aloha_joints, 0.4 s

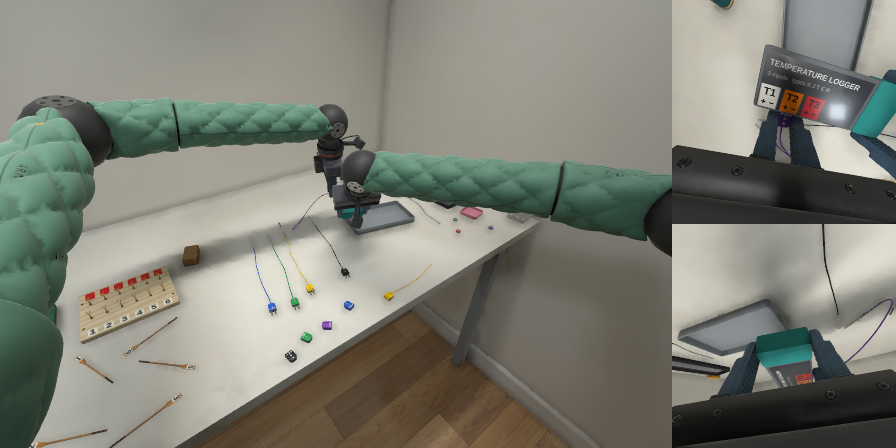R joints 93 10 -97 90 60 -65 59, 855 235 875, 53 24 -82, -48 87 -5, 58. L joints 102 45 -106 89 88 -77 165, 915 315 894, 19 5 -98, -84 -51 -19, 15. Torso joints 540. Camera 150 34 1319, 79 28 -55, 33 -94 0
[1.782, 0.792, -1.849, 1.549, 1.543, -1.340, 2.874, 0.14, 1.616, 0.175, -1.693, 1.572, 1.051, -1.131, 1.028, 0.52, 0.540]

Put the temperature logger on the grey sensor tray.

[1.784, 0.792, -1.853, 1.550, 1.555, -1.333, 2.871, 0.00, 1.613, 0.169, -1.690, 1.571, 1.058, -1.116, 1.006, 0.43, 0.542]
